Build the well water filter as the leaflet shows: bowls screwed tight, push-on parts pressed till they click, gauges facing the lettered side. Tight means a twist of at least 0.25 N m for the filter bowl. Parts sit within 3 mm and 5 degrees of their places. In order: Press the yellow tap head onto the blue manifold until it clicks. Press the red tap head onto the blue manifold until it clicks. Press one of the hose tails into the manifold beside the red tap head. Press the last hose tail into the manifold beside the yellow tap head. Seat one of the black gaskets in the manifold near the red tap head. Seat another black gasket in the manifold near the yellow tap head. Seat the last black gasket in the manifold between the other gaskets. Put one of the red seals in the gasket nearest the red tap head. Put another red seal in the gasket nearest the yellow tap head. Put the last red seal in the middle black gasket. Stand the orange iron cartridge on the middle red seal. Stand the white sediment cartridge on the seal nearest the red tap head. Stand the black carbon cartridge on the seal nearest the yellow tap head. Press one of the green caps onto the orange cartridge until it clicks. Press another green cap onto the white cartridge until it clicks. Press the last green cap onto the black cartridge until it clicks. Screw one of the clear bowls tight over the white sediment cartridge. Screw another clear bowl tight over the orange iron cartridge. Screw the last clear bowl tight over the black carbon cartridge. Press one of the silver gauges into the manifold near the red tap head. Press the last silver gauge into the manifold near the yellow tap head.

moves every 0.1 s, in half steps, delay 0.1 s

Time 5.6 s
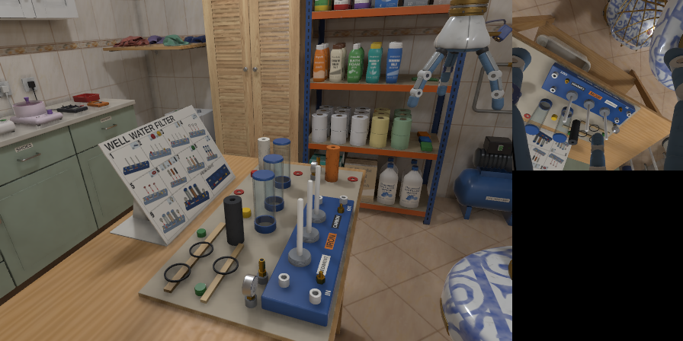C524 R596536413499600500469500405142t500418647i571541647m429541647e633469341

hold
R487508499500508500500t500506500i495497500m505497500
R466522495500520500500t500512500i490494500m510494500
R445534491500538500500i490494500m510494500
R432542490500556500500t500509499i491495499m509495499
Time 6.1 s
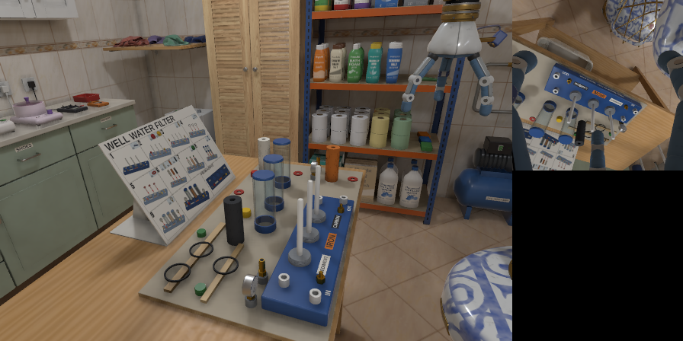C524 R587541412500600500450500414125t500430647i561535647m439535647e629468342

R426550487500568500500t500506500i491495500m509495500
R422552488500572500500t500505500i490495500m510495500
R422550488500570502500t500506500i490494500m510494500
R426546489500566502500t500507500i490494500m510494500
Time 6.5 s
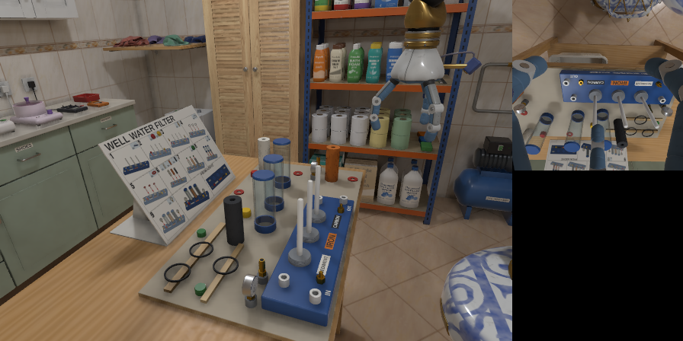C524 R572551409501600500416500445106t500436647i551530647m449530647e617467346

R436540489500554502500t500508500i490494500m510494500
R449532492500538502500t500508500i490494500m510494500
R468520495500520502500t500508500i490494500m510494500
R487508499500508502500t500508500i490494500m510494500
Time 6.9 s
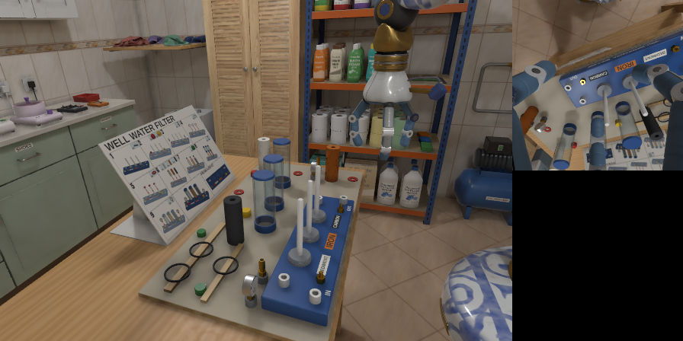C524 R561558408500600500404500474079t500447647i538522647m462522647e608467349

Rt500509500i489494500m511494500
Rt500509500i489494500m511494500
Rt500512500i491495500m509495500
Rt500512500i495497500m505497500 B501496499
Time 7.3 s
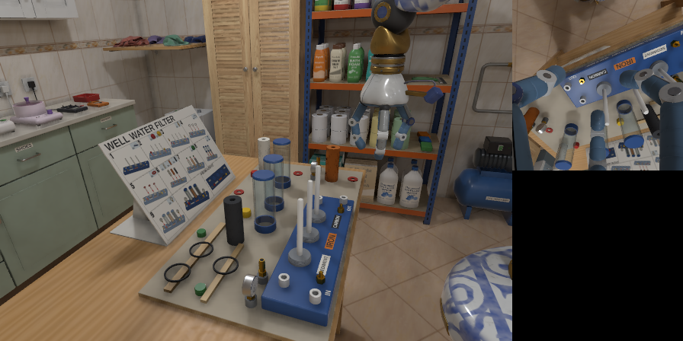C524 R561559408500600500403500474056t500457647i528516647m472516647e608467349

Rt500512500i497498500m503498500 B503486497
Rt500503499i498499499m502499499 B507472494
Rt500510497i485491494m515491494 B510460491
Rt500503500i499500500m501500500 B511452489
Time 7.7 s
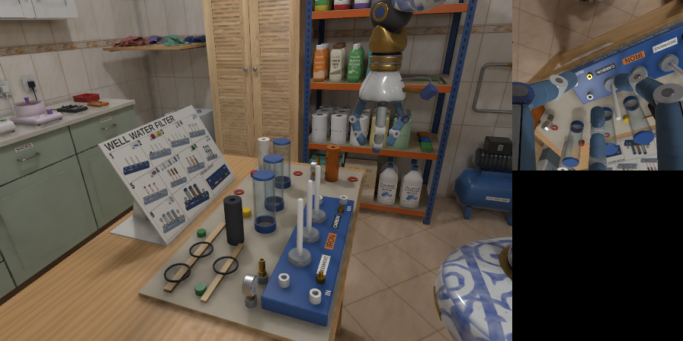C524 R563558420500600500403500476041t500467646i523513646m477513646e609467361

R500500500t500503501i502501501m498501501 B512448488
Rt500499501i504502502m496502502 B512448488
Rt500501501i504502501m496502501 B511451489
B510459491
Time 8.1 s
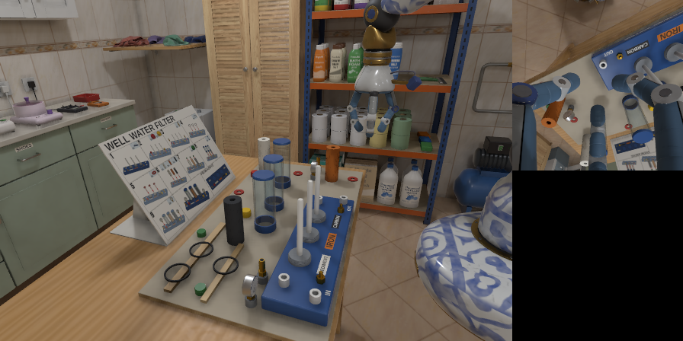C524 R568559446500600500402500479039t500470646i523513646m477513646e612467384

B507470494
Rt500501500 B504484497
hold
hold
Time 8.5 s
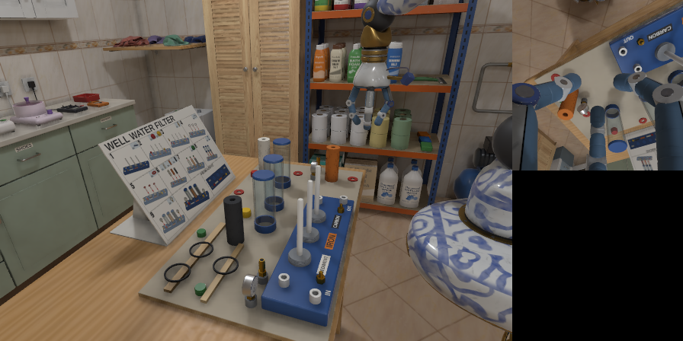C524 R570559455500600500402499480041t500471647i524514646m476514646e613467393

hold
hold
hold
R496500499500502500500
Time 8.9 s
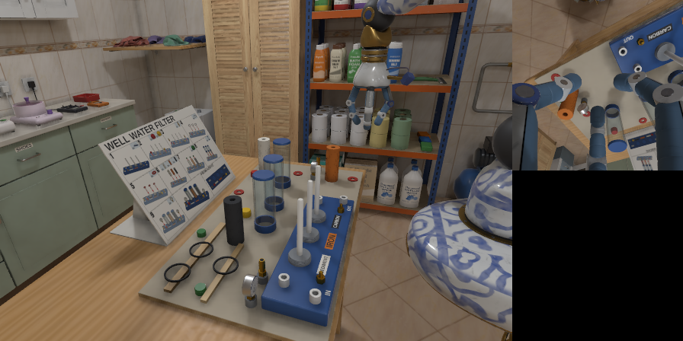C524 R570559454500600500402500480041t500471647i524514646m476514646e613467393

R471506498500510500500
R440512495500524500500
R419516493500544500500
R412518492500564500500
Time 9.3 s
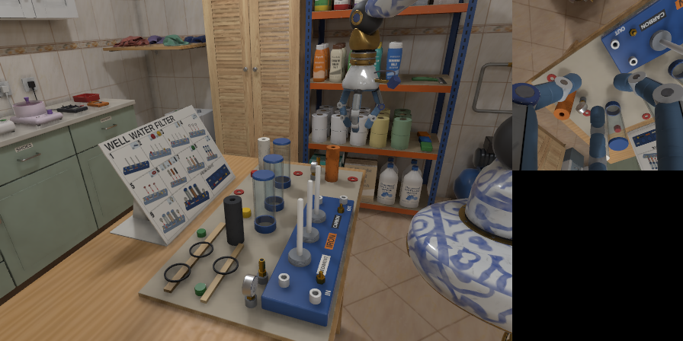C524 R558561453500600500400500499041t500472647i525514647m476514647e605468395

R409518493500574500500
R407520493502576500500
R404520492502578502500
R404518492500578502500
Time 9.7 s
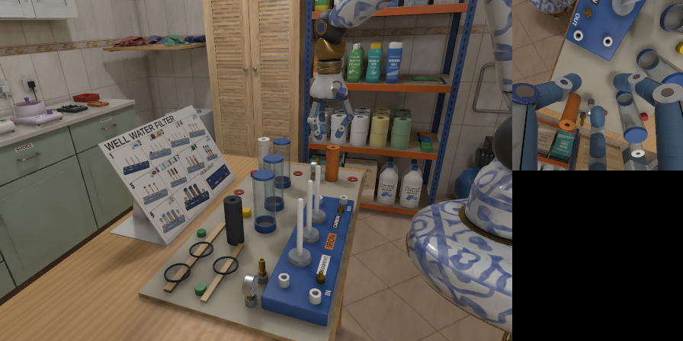C524 R538565452501600500416501553041t500472647i525514647m476514647e590473398

R406518491500576502500
R404520492502576502500
R404520492502578502500
R405520494500578502500
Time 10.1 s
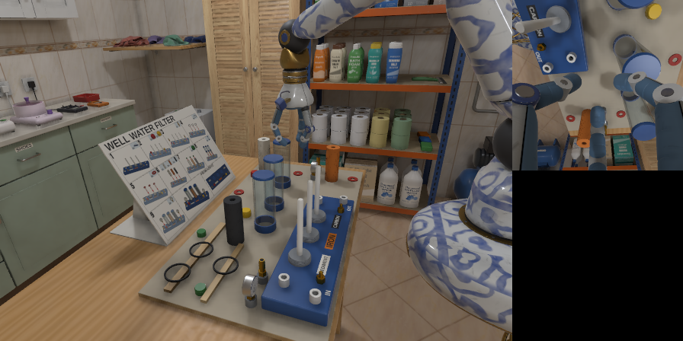C524 R517569450501600500459501591041t500472647i525514647m476514647e573482398

R407518493500578502500
R407518493502576502500
R410520493502574502500
R419524493503568503500
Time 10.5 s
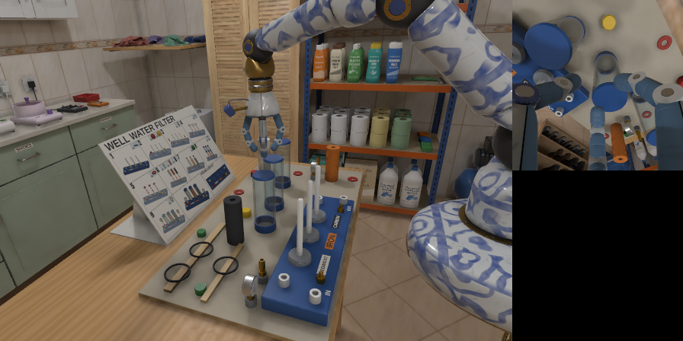C524 R497573448501600499515500599041t500472647i525514647m476514647e558495399

R438534495503558503500
R459546499500546502500
R480570500500532502500e472540496
R494594501500518502500e476536493
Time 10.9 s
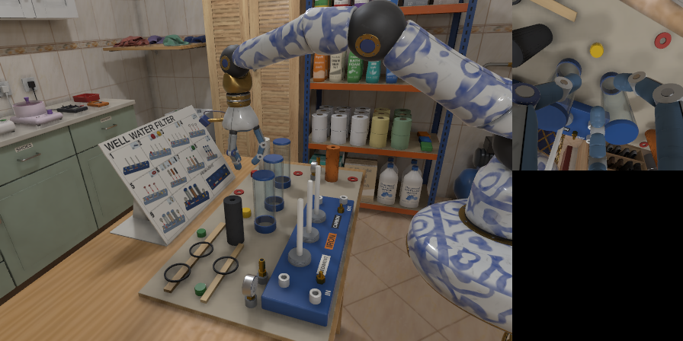C524 R487584447501600500549500587041t500472647i525514647m476514647e549506399

R500606500500508502500
R500608502
R502592502
R502568500
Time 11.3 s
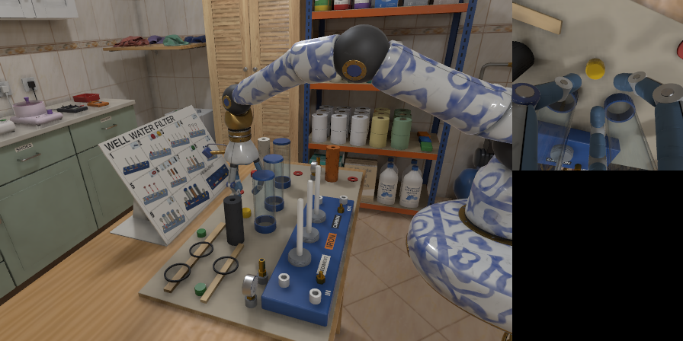C524 R487609447501600499552500585041t500472647i525514647m476514647e545515400

R502534500
R500510500
R500500500
hold
hold
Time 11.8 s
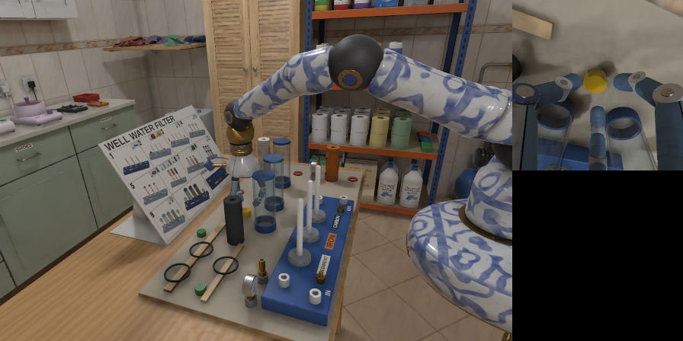C524 R487611447500600500552500585041t500472647i525514647m476514647e544517400

hold
R500498500
R500498502
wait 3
R503512495
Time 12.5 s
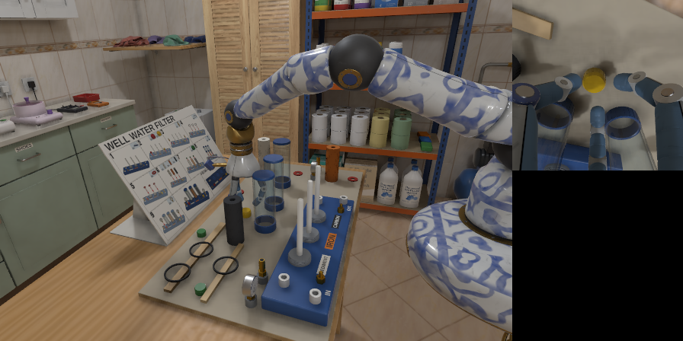C524 R487611448500600500552500585041t500472647i525514647m476514647e544517400

R505526493502500500500
R503534493
R502532498
R500520500
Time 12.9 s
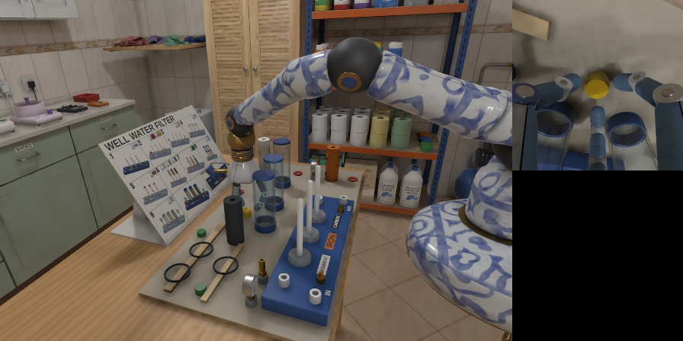C524 R487617446500600500552500585041t500472647i525514647m476514647e543519400

hold
hold
Rt500503500i498499500m502499500
Rt500505500i496498500m504498500
Rt500505500
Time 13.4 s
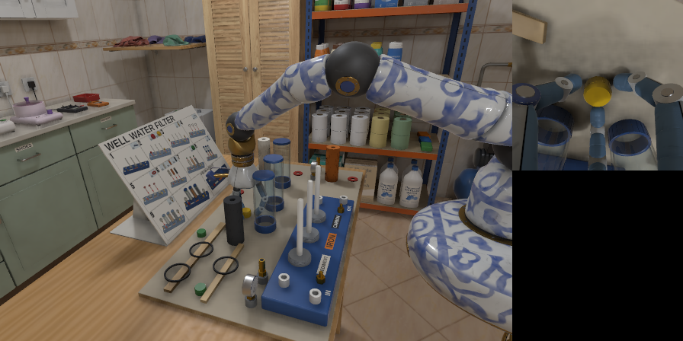C524 R487618446500600500552500586037t500474647i523513647m477513647e542520400

Rt500506500i496498500m504498500
Rt500506500i496498500m504497500
Rt500506500i496498500m504497500
Rt500506499i496497500m504497500
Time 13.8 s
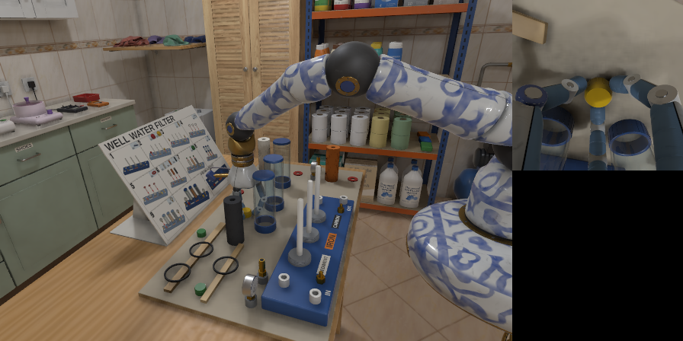C524 R487618446500600500552500586028t500479647i519511647m481511647e543519400

Rt500502499i499499499m501499499
Rt500511494i487492493m513493493
Rt500520489i476486485m524486485
Rt500526485i469482478m530483478
Rm529483479
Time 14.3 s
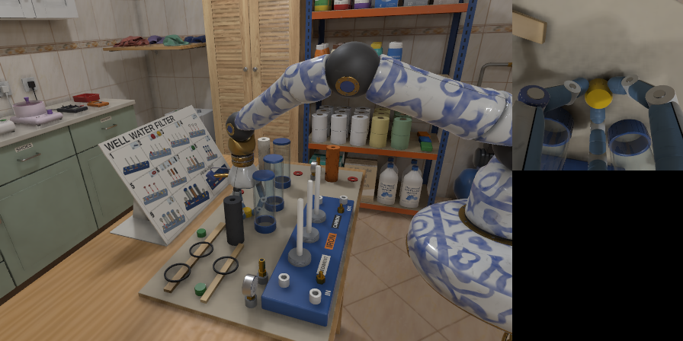C524 R487619447500600500552500585023t500482646i518510646m483510646e542520400

hold
Rt500524487
hold
R500494500
R500466500
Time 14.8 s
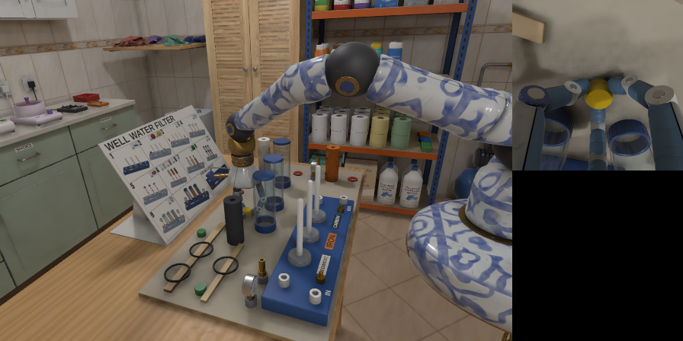C524 R487618447500600500552500585023t500482646i517510646m483510645e543519400

R500432500
R500402500
R500382500
R500374500
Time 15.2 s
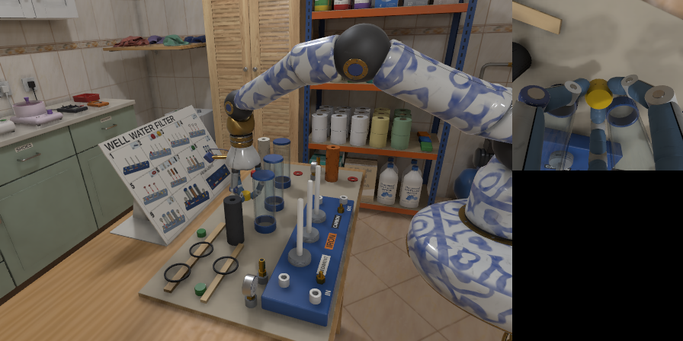C524 R487598447500600501552500585023t500482646i517510646m483510645e547510398

R504378499
R518394498500502500500
R536410494500504498500e533452483
R557432488498506498500e539446473
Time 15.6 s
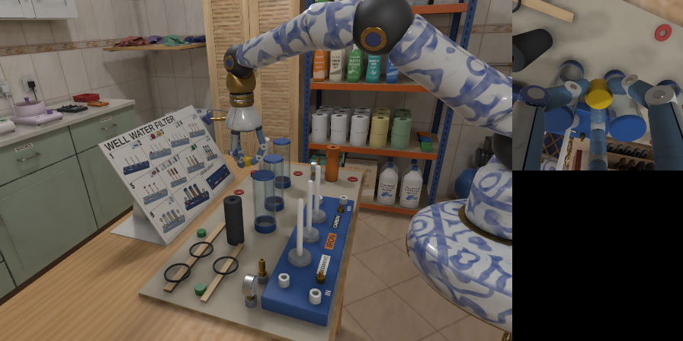C524 R491575446499600501553500585023t500482646i518510646m483510645e554499395

R577452486500508498500
R601470483500508498500
R616482477500508498500
R624488476500508498500
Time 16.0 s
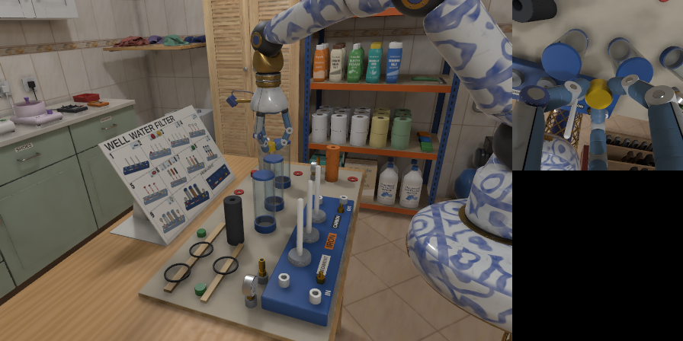C524 R512568442499600500558500581023t500482646i518510646m483510645e569483388

R626490475500510498500
R624494476500510498500
R618502477499508496500
R596518482499508496500
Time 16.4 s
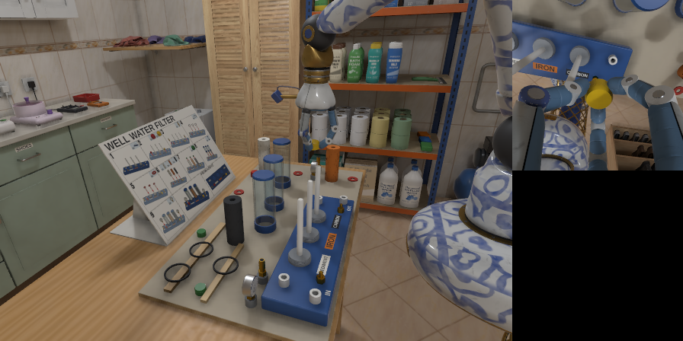C524 R539567437498600500564501577023t500482646i518510646m483510645e593471386

R573536487499506496500i470484479m528482480
R551562491
R535584492500502498500
R518600496
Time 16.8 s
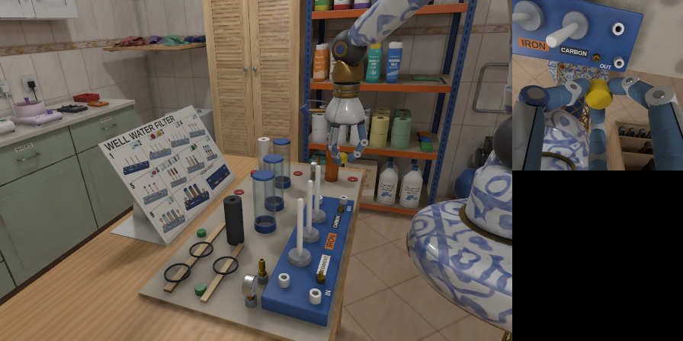C524 R551580434500600500566500575023t500482646i517511646m483510645e596470387

R506608501
R502594502
R502570502
R502536500
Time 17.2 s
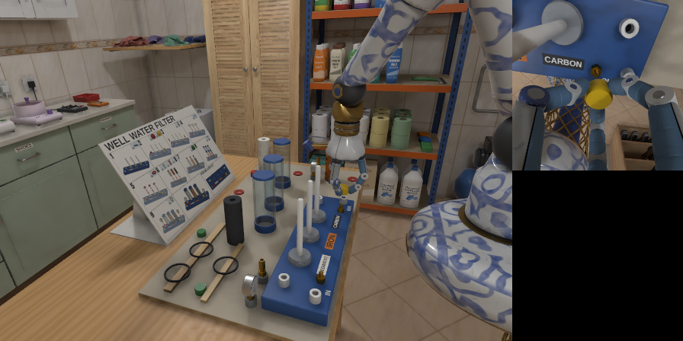C524 R551600434500600500566500575023t500482646i517511646m483510645e580477389

hold
R500500500
hold
R500502500
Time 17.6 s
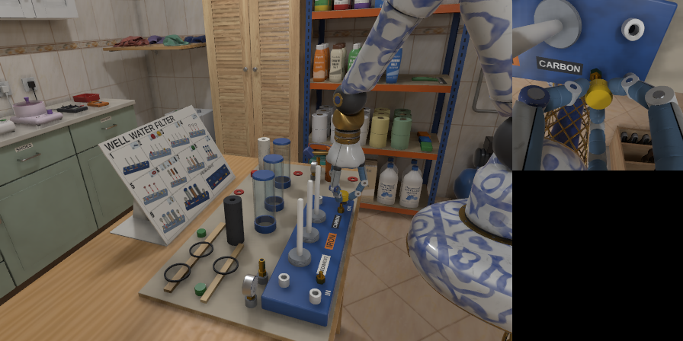C524 R551602434500600500566500575023t500482646i517511646m483510645e579477390

R497510497
R493518495502500498500
R495520497
R498516498500500500500t500523487i471483479m529484480
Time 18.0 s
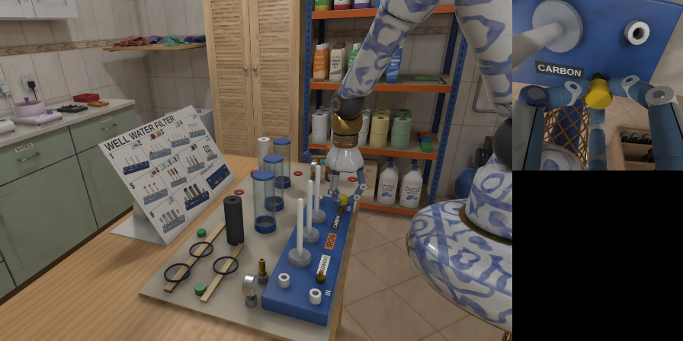C524 R550605434501600501566499575023t500482646i517511646m483509645e576479390

R500510500
hold
hold
hold
R500508500
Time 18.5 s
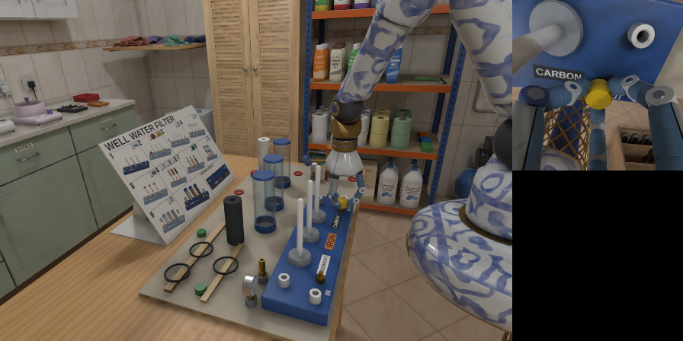C524 R550606434501600500566499575023t500482646i517511646m483510645e575479391

R500516500
R500520500
R500522500
R500520500
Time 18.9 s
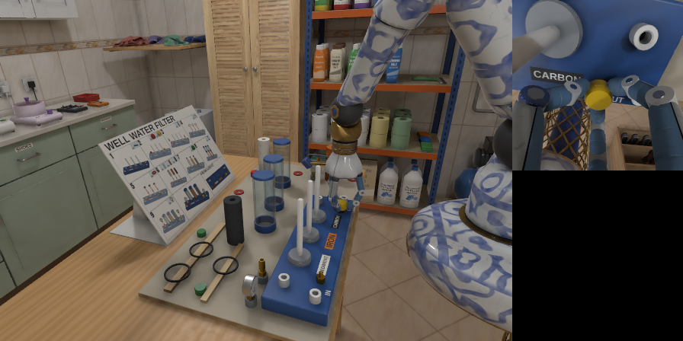C524 R550608434500600501566499575022t500482645i516510645m483510645e573480392

Rt500524487i472483481
hold
hold
R500504500
R500494500
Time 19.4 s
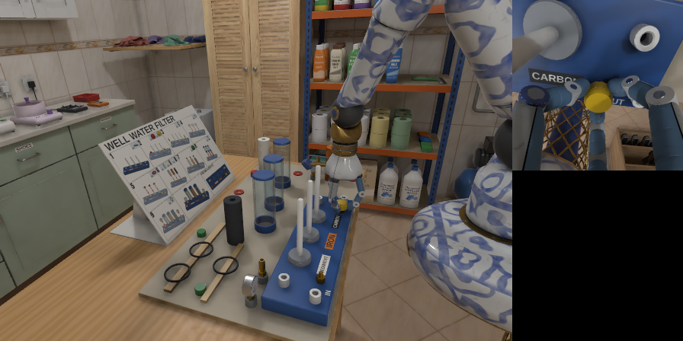C524 R550609434500600500566499575022t500482646i516511645m482510645e573480392

R500494500
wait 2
Rt500513494i485491492m516491492
Rt500500499i499500500m501500500
Rt500499500i501500500m499500500
